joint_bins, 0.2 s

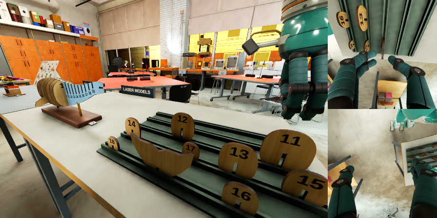R joints 19 147 19 88 -30 109 111, 292 -329 1332, 0 0 -100, 0 100 0, 126, tips 0 -75 146, 12 74 147, -12 74 147. L joints 121 42 -105 87 -58 62 70, 492 22 991, -1 -15 -99, 98 20 -4, 25, tips 0 22 145, 12 -21 146, -12 -21 147. Torso joints 473. Base. Head 41 20. Camera 178 61 1065, 71 62 -34, 66 -75 0

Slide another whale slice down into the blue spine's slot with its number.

128 128 128 128 128 128 128 255 128 128 128 128 128 128 128 128 128 126 121 129 121 128 129 125 52 128 128 128 128 128 128 128 128 128 128 128 128 128 128 128
